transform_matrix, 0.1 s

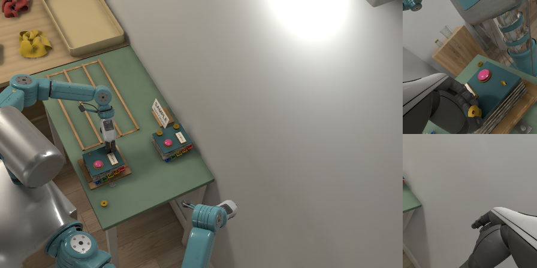R 467 -413 334, 0 0 -100, 100 -9 0, 72, tips 15 -12 123, 16 106 124, 6 44 74. L 467 165 86, 0 0 -100, 38 93 0, 17, tips 16 -30 124, 24 -62 126, 6 -62 125. Base. Camera -103 -664 1665, 47 33 -82, 70 -70 12
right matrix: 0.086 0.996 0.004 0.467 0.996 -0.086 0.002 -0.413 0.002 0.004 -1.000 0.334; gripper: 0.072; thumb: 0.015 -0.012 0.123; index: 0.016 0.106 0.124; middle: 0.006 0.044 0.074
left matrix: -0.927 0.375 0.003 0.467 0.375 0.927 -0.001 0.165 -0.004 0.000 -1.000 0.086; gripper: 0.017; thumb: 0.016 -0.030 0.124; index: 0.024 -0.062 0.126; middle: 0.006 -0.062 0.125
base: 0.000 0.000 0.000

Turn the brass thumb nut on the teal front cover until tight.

right matrix: 0.086 0.996 0.004 0.467 0.996 -0.086 0.003 -0.413 0.003 0.004 -1.000 0.334; gripper: 0.071
left matrix: -0.636 0.772 0.000 0.467 0.772 0.636 0.001 0.165 0.001 0.001 -1.000 0.085; gripper: 0.003; thumb: 0.015 -0.044 0.120; index: 0.023 -0.054 0.124; middle: 0.006 -0.056 0.123
